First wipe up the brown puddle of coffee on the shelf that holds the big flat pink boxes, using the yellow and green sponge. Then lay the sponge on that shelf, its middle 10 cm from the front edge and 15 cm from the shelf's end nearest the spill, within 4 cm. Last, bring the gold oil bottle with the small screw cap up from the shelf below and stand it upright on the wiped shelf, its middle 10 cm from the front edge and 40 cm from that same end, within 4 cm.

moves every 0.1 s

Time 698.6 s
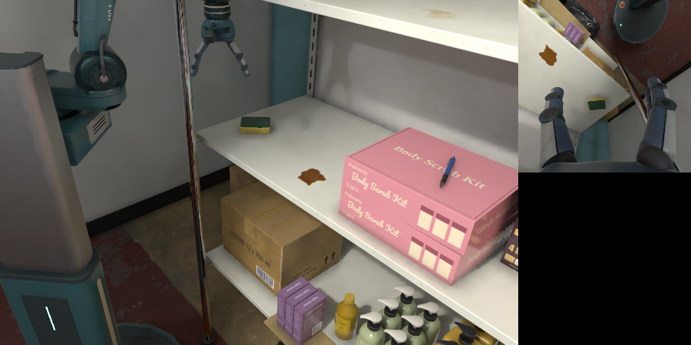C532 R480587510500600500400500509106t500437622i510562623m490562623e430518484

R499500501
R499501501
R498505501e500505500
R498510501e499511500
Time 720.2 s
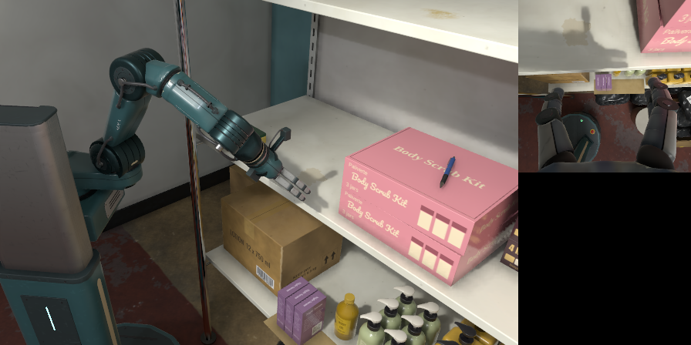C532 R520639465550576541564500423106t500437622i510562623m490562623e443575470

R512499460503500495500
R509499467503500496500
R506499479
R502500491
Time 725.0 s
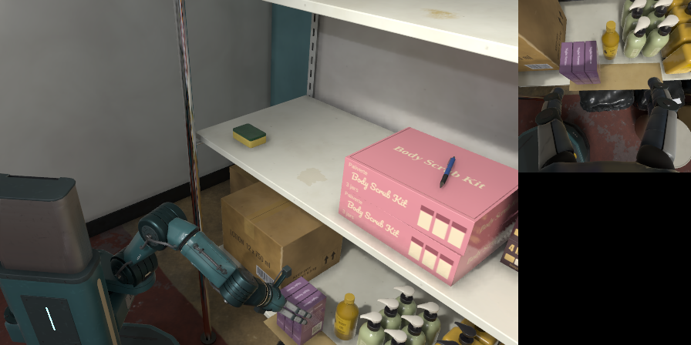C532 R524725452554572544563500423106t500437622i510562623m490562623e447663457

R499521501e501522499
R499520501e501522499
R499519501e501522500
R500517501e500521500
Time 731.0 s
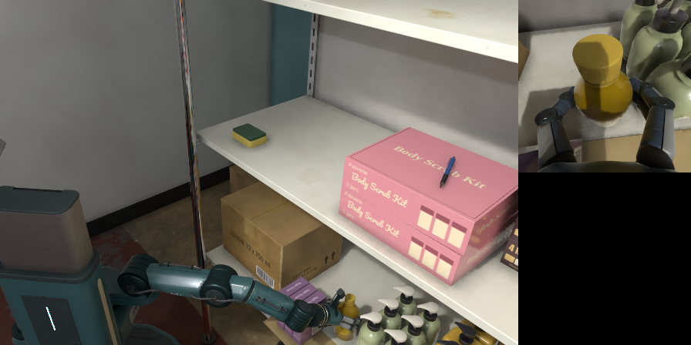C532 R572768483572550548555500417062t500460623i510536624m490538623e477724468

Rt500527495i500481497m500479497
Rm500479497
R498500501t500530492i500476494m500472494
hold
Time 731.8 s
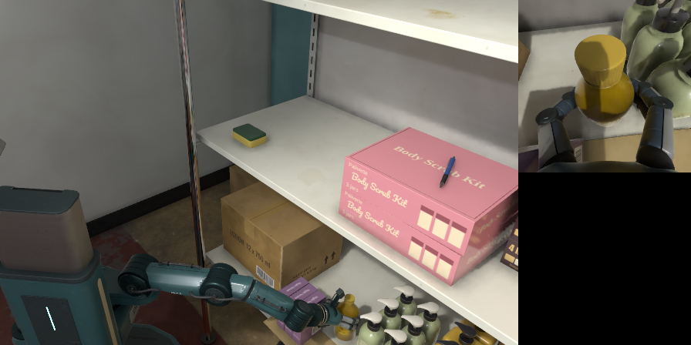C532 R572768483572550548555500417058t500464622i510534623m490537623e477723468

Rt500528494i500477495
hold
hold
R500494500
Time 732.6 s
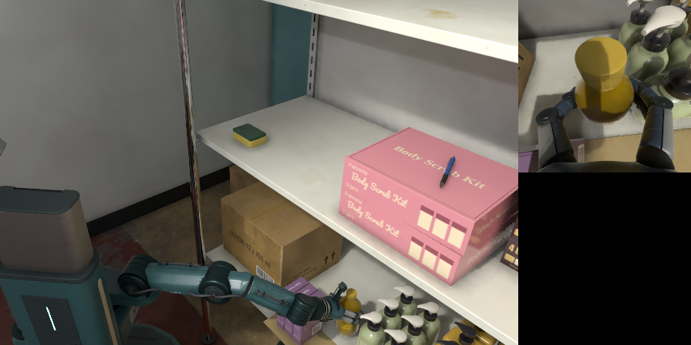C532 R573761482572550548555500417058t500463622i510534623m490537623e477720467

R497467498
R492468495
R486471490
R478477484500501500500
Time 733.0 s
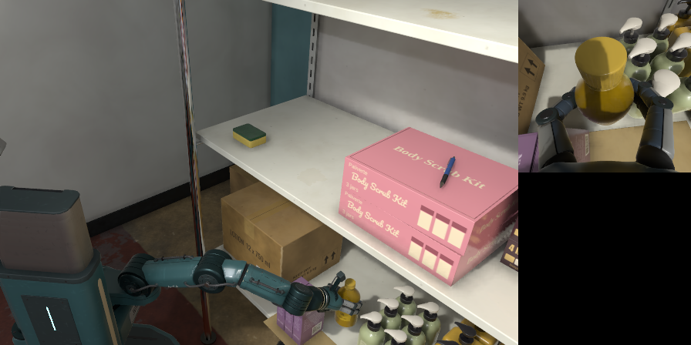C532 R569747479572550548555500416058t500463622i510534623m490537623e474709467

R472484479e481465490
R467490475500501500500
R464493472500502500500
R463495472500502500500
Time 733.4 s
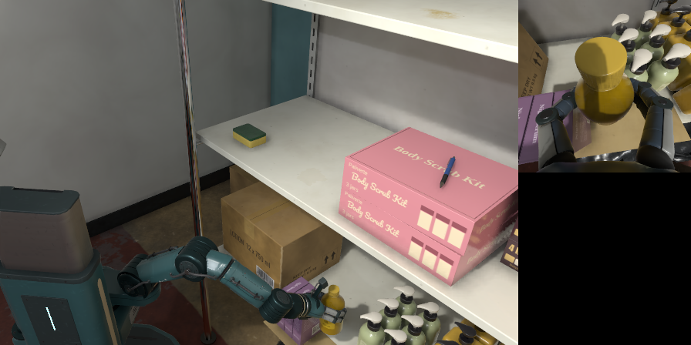C532 R555743467574550546552500415058t500463622i510534623m490537623e464694463

R463496472
R463495472500501500500
R463493473500502500500
R463488477499502501500
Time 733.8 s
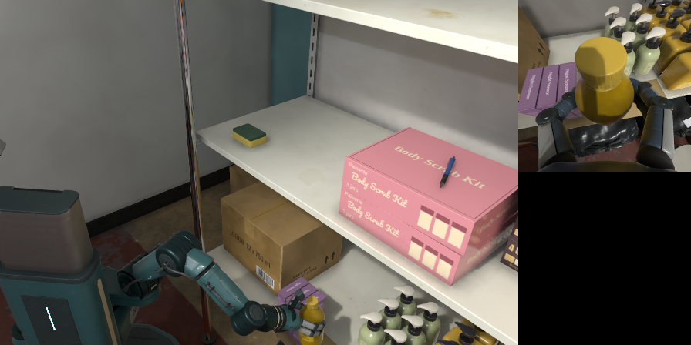C532 R539740455575549543550500413058t500463622i510534623m490537623e454686458

R465481483499502501500
R468472492500503500500
R472465501500503500500
R478459509500503501500
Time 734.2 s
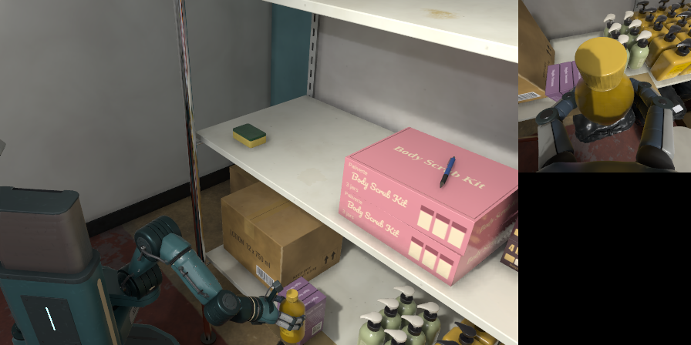C532 R526727452577550539546500411058t500463622i510534623m490537623e442677462

R482455514500504501500
R484454517500504500500
R485454519500503500500
R485454519500503500500
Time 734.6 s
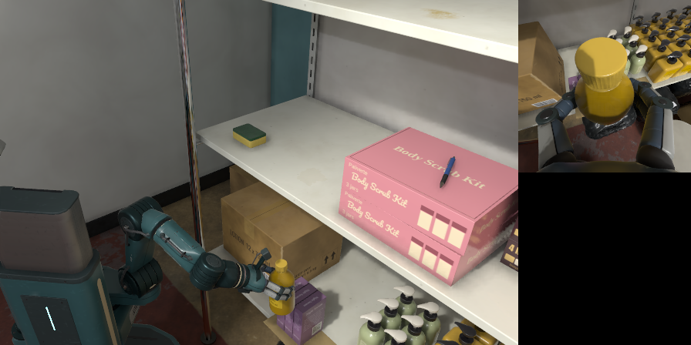C532 R519710458579550535541500409058t500463622i510534623m490537623e430671473

R485453519500504500500
R486454518500504500500
R487458517500503500500
R488464514500502500500
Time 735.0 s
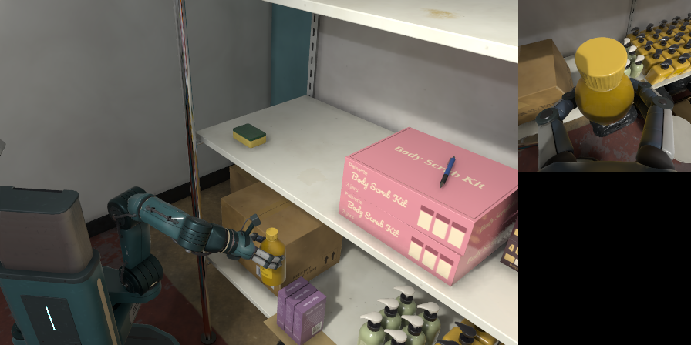C532 R513689466581550530535500406058t500463622i510534623m490537623e421669482

R490472512500502500500
R495484507
hold
hold
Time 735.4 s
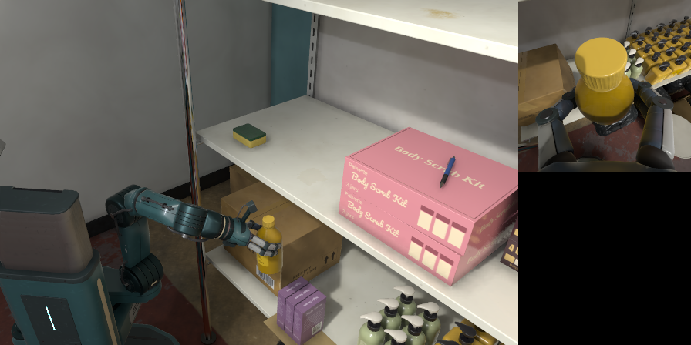C532 R511684469581551529534500406058t500463622i510534623m490537623e419669484

hold
R498498501
R498496501e497497498
R499492500e498492497
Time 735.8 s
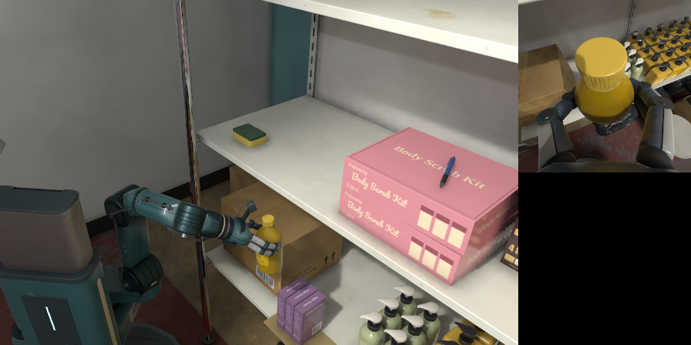C532 R511683469581550529534500406058t500463622i510534623m490537623e419669484

R499486500e499487499
R499481501e500483500
R499477501e500480500
R499474501e501479500
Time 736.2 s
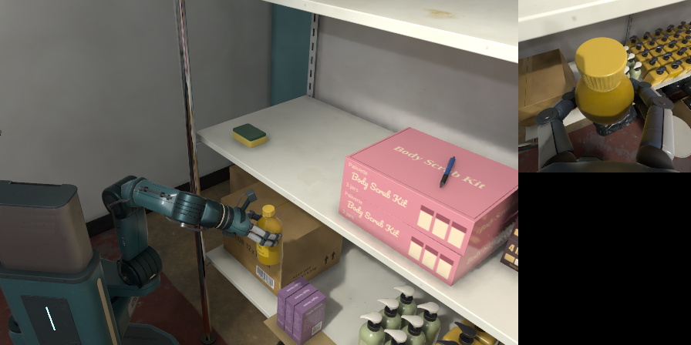C532 R511674469581550529534500406058t500463622i510534623m490537623e419661483

R499473501e501479499
R499476501e500479499
R499477500e500479500
R499477500e500479500
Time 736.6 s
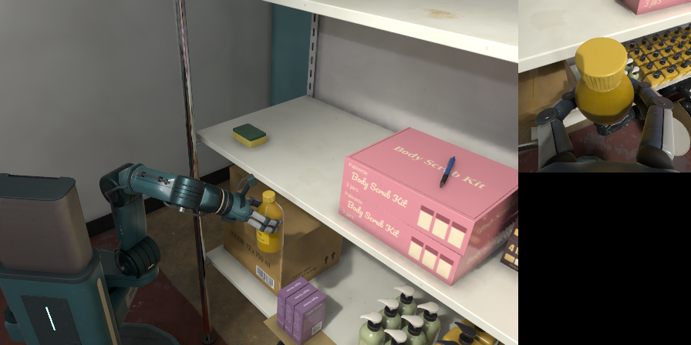C532 R511663468581550529534500406058t500463622i510534623m490537623e419652483

R499478501e500479500
R498480501e499479501
R498479501e499479501
R499477501e500479500
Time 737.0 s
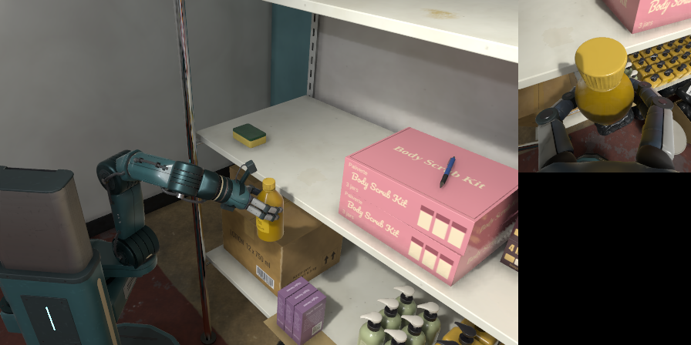C532 R511654468581550529534500406058t500463622i510534623m490537623e419643483

R499477501e500479500
R499478501e500479500
R499478501e500479500
R499478501e500479500
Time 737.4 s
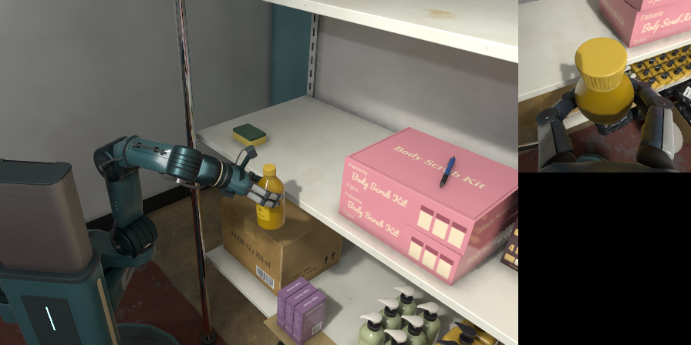C532 R511645468581550529534500406058t500463622i510534623m490537623e419633483

R499478501e500479500
R499478501e499479500
R498478501e499479500
R498477501e500479500
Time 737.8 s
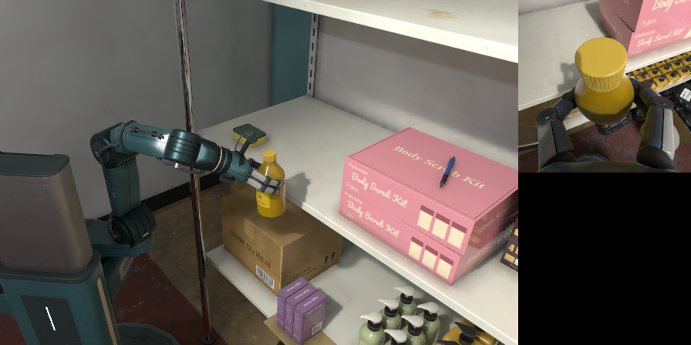C532 R511637469581550529534500406058t500463622i510534623m490537623e419624483

R499478501e500479500
R499481501e499479501
R499486501e499482501
R498492501e499489501
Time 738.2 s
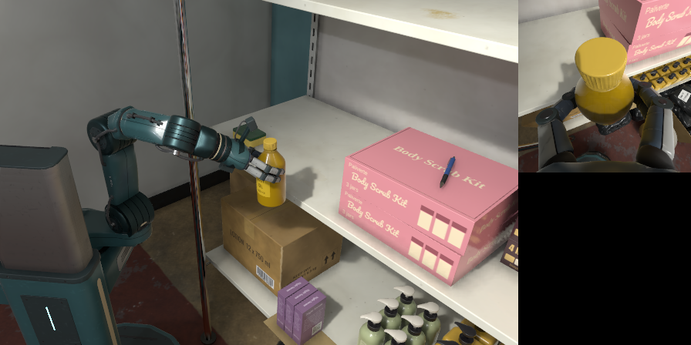C532 R511629468581550529534500406058t500463622i510534623m490537623e419615483

R498496501
hold
hold
hold
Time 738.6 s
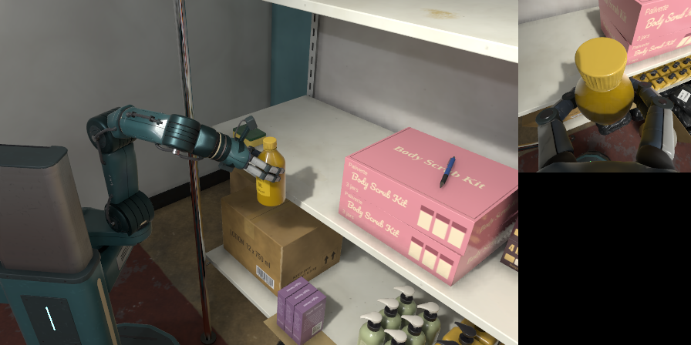C532 R511629468581550529534500406058t500463622i510534623m490537623e418614484

R504498510
R511498521
R516499530
R519499535500500501500
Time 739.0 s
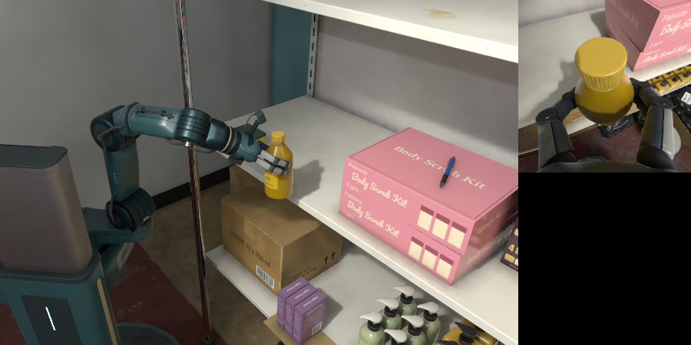C532 R517629478581551529534500406058t500463622i510534623m490537623e420614486

R520499537
R521499538499501501500
R521498539
R521499539
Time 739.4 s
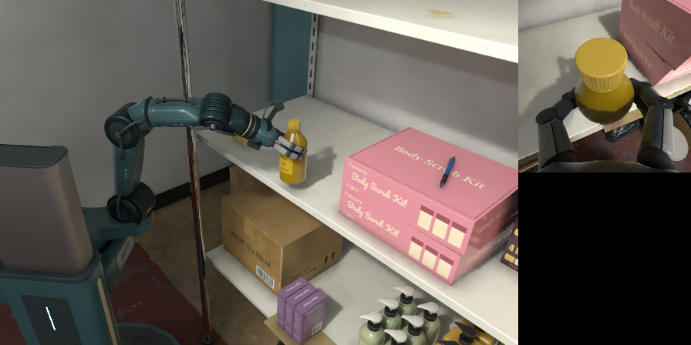C532 R527629495580553528533500406058t500463622i510534623m490537623e426614491

R521500537500500501500
R520501535
R516505529
R511509522500500500500
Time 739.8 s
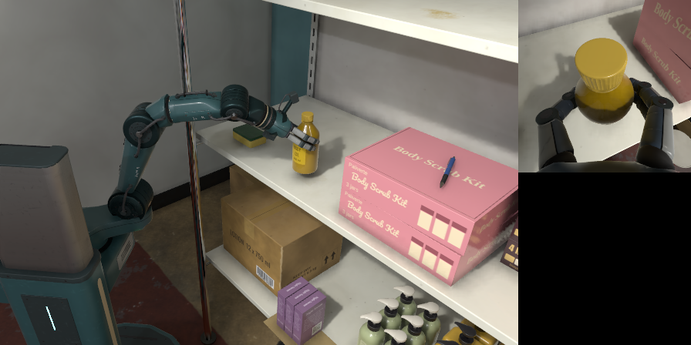C532 R535632509579554528533500406058t500463622i510534623m490537623e434617496

R506510514
R503511507
R500509502
R499505500
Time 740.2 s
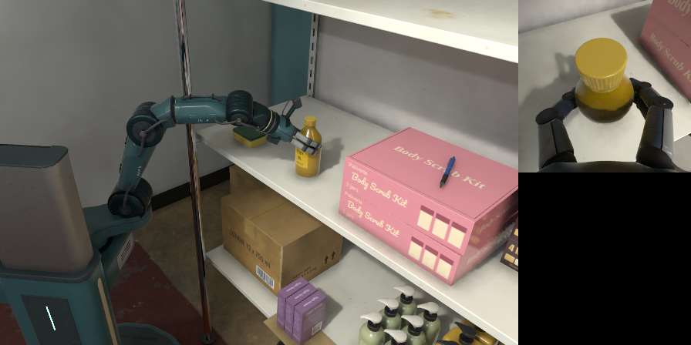C532 R537636512579554528533500406058t500463622i510534623m490537623e435617498

hold
R498499499
hold
hold
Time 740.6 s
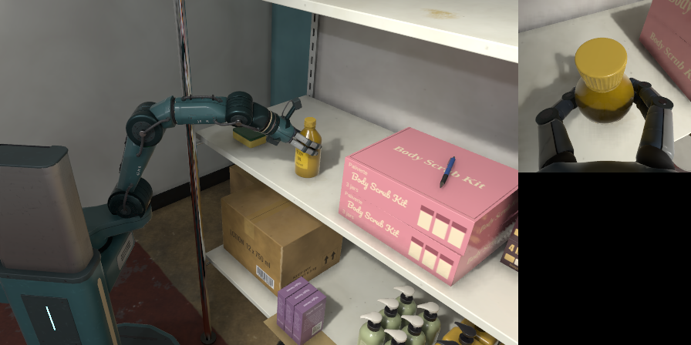C532 R537637512579554528533500406058t500463622i510534623m490537623e435617498

hold
hold
hold
hold
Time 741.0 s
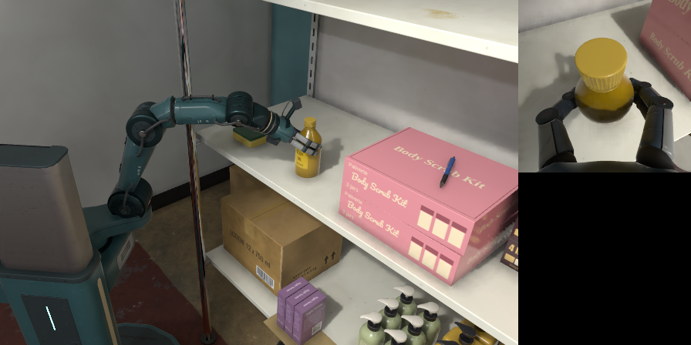C532 R537637512579554528533500406058t500463622i510534623m490537623e435617498

R498498499
hold
hold
hold
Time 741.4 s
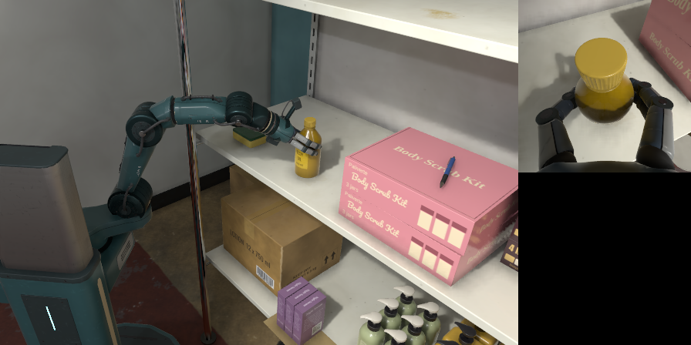C532 R537637512579554528533500406058t500463622i510534623m490537623e435617498

R499499500t500514498i500488498m500486498
Rt500499500i500499500m500500501
Rt500499500i500501500m500501500
Rt500498500i500503500m500503500
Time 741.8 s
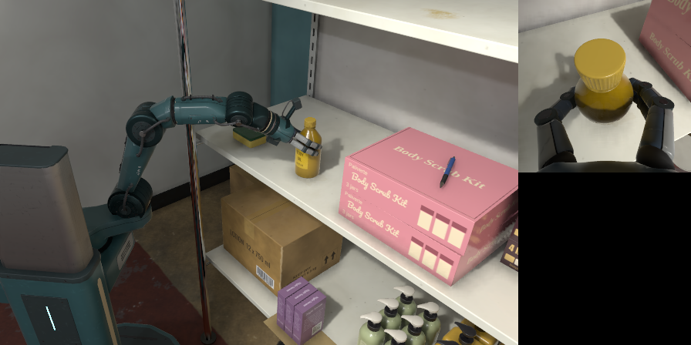C532 R537637512580554528533500406062t500461622i510536623m490539623e435617498

R498499500t500498500i500504500m500503500
Rt500493500i500509500m500508500
Rt500485500i500514500m500512500
Rt500489500m500509500
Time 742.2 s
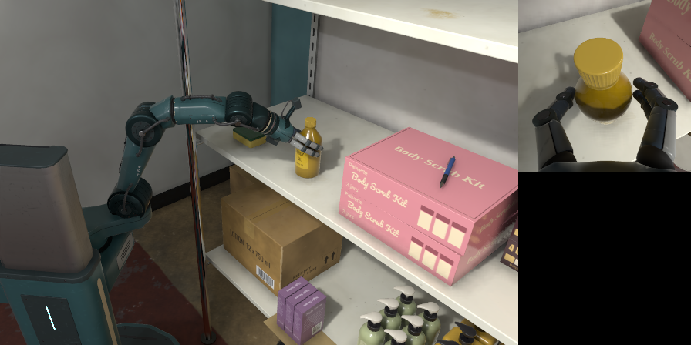C532 R537637512579554528533500406082t500451622i510546624m490548624e435617498

Rt500494500
hold
hold
hold
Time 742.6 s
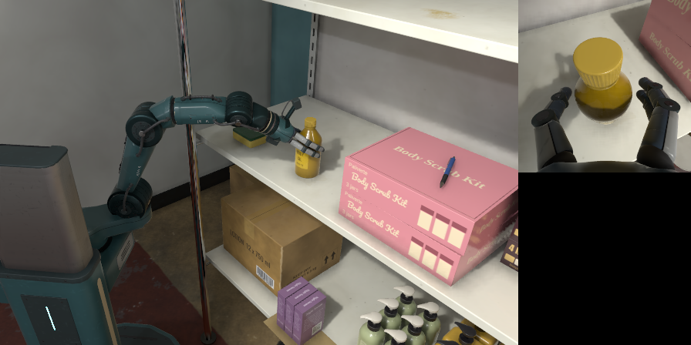C532 R537637512579554528533500406088t500448622i510551623m490550624e435617498

R495498499
R489495497
R482491494
R476489490
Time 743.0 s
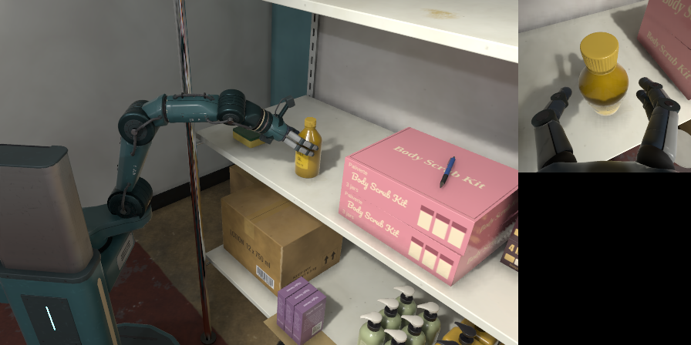C532 R531634510580554528533500406088t500448622i510551623m490550624e431616498

R471487486
R467486481
R464486477
R463486474
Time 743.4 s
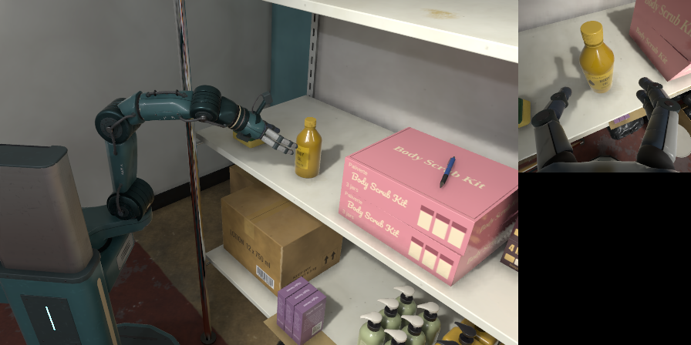C532 R519629502580553528533500406088t500448622i510551623m490550624e419614496

R466487475
R472489479
R481493486
hold
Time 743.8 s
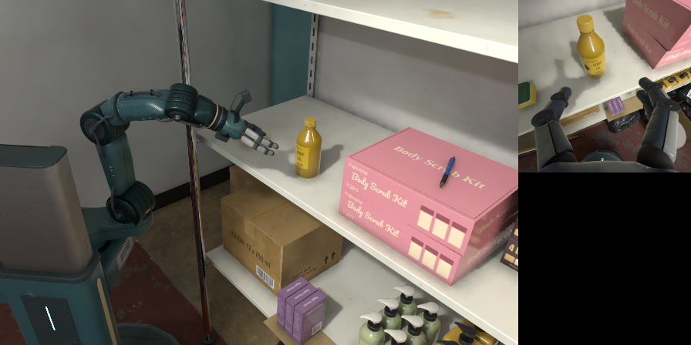C532 R506624493580553528533500406088t500448622i510551623m490550624e411614495

hold
hold
hold
hold
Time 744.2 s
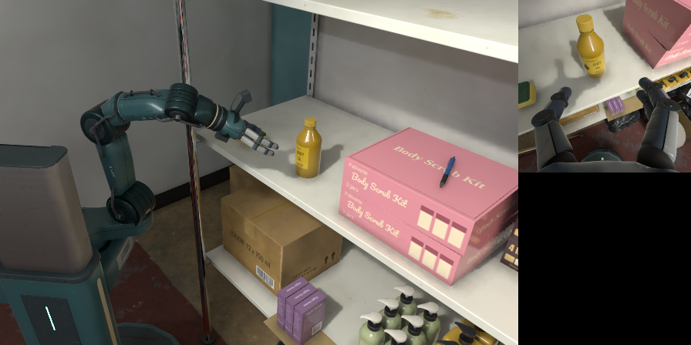C532 R507624493579554528533500406088t500448622i510551623m490550624e411614495

hold
hold
hold
hold
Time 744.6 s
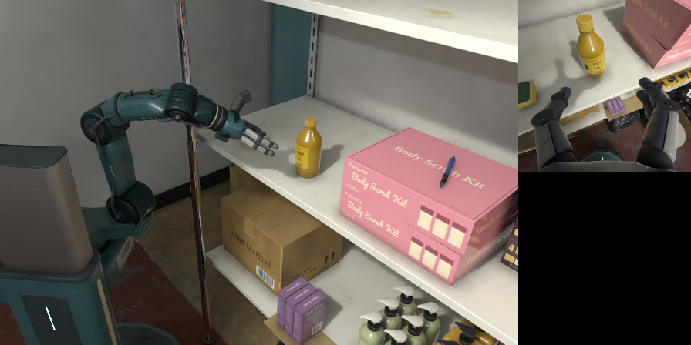C532 R507624493579554528533500406088t500448622i510551623m490550624e411614495

hold
hold
hold
hold
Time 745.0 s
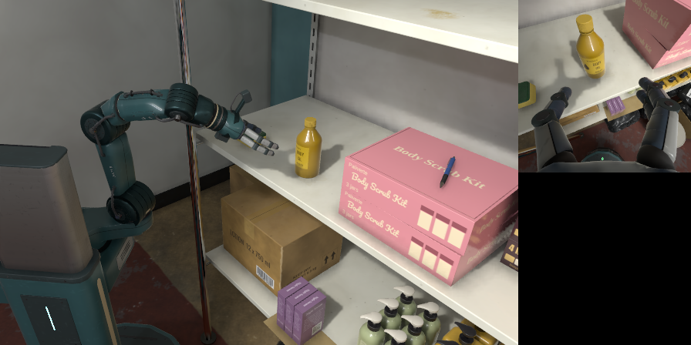C532 R507624493579554528533500406088t500448622i510551623m490550624e411614495

hold
hold
hold
hold
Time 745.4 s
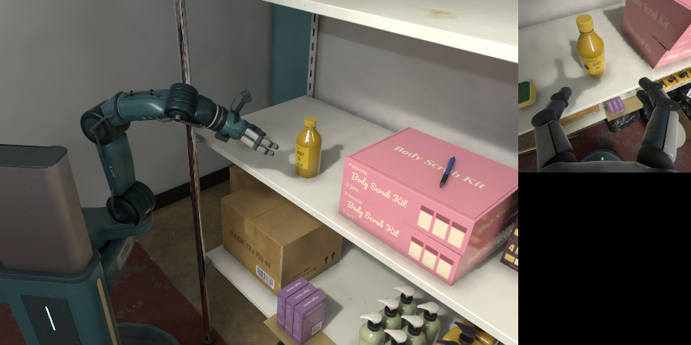C532 R507624493579554528533500406088t500448622i510551623m490550624e411614495

hold
hold
hold
hold
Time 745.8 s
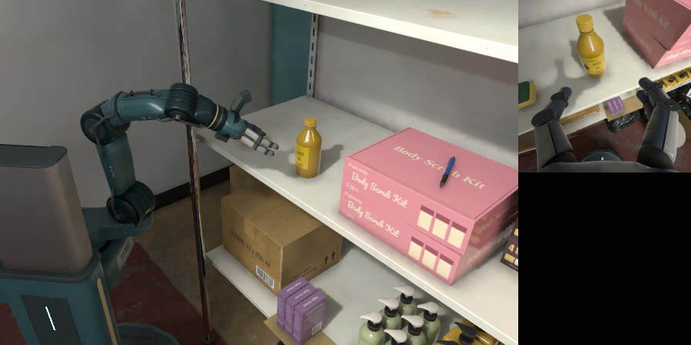C532 R507624493579554528533500406088t500448622i510551623m490550624e411614495

done
